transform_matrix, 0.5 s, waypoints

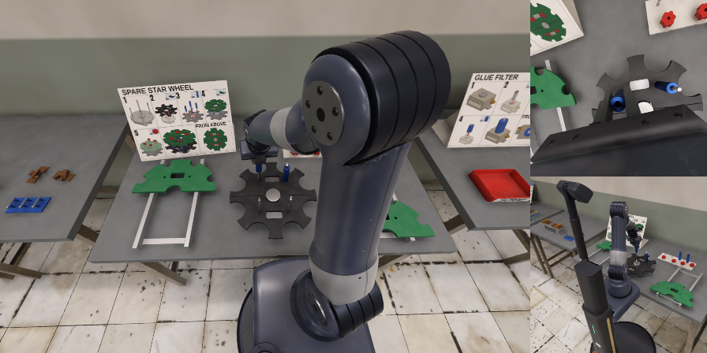R 482 149 175, 33 3 -94, 8 -100 0, 21. Base. Head -3 54. Camera 13 150 734, 58 -3 -81, -5 -100 0
matrix: 0.939 0.081 0.335 0.482 0.076 -0.997 0.030 0.149 0.336 -0.003 -0.942 0.175; gripper: 0.021
base: 0.000 0.000 0.000
head: -0.052 0.951

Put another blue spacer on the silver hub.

matrix: 0.939 0.081 0.334 0.482 0.075 -0.997 0.030 0.148 0.335 -0.003 -0.942 0.116; gripper: 0.000
